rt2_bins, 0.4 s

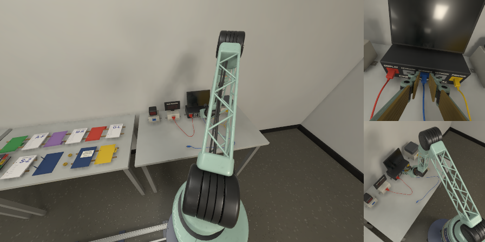R 442 -783 68, 52 -51 -68, -69 -72 1, 29. Base. Camera 28 143 911, 42 -59 -69, -81 -59 0

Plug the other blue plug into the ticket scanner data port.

0 107 167 153 125 127 152 255 128 128 128
